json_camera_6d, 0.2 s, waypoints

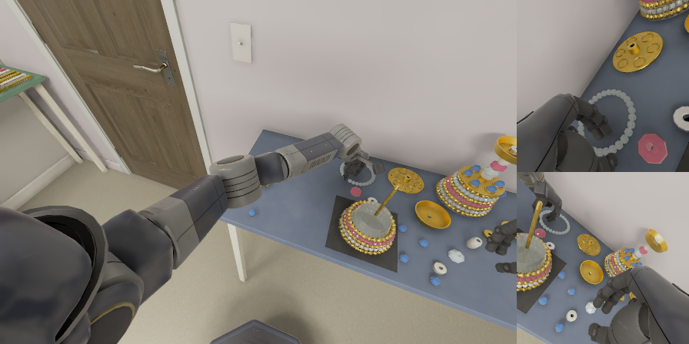R 439 154 412, 0 65 76, 36 -71 60, 19, tips 15 30 125, 24 64 125, 7 64 125, -10 40 66, -21 39 60. L 313 9 774, 0 65 76, -78 48 -40, 24, tips 15 -27 124, 23 -66 125, 6 -66 125, -10 -41 66, -21 -39 60. Base. Camera 630, 0 -65 -76
{"right": {"position": [0.439, 0.154, 0.412], "rotation": [-0.935, -0.269, 0.233, 0.356, -0.714, 0.603], "gripper": 0.019, "thumb": [0.015, 0.030, 0.125], "index": [0.024, 0.064, 0.125], "middle": [0.007, 0.064, 0.125], "ring": [-0.010, 0.040, 0.066], "little": [-0.021, 0.039, 0.060]}, "left": {"position": [0.313, 0.009, 0.774], "rotation": [0.629, 0.593, -0.503, -0.778, 0.481, -0.404], "gripper": 0.024, "thumb": [0.015, -0.027, 0.124], "index": [0.023, -0.066, 0.125], "middle": [0.006, -0.066, 0.125], "ring": [-0.010, -0.041, 0.066], "little": [-0.021, -0.039, 0.060]}, "base": [0.000, 0.000, 0.000]}

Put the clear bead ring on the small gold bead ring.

{"right": {"position": [0.439, 0.154, 0.412], "rotation": [-0.935, -0.269, 0.233, 0.356, -0.714, 0.603], "gripper": 0.019, "thumb": [0.015, 0.030, 0.125], "index": [0.024, 0.064, 0.125], "middle": [0.007, 0.064, 0.125], "ring": [-0.010, 0.040, 0.066], "little": [-0.021, 0.039, 0.060]}, "left": {"position": [0.312, 0.020, 0.787], "rotation": [0.629, 0.593, -0.503, -0.778, 0.483, -0.403], "gripper": 0.024, "thumb": [0.015, -0.027, 0.124], "index": [0.023, -0.066, 0.125], "middle": [0.006, -0.066, 0.125], "ring": [-0.010, -0.041, 0.066], "little": [-0.021, -0.039, 0.060]}, "base": [0.000, 0.000, 0.000]}
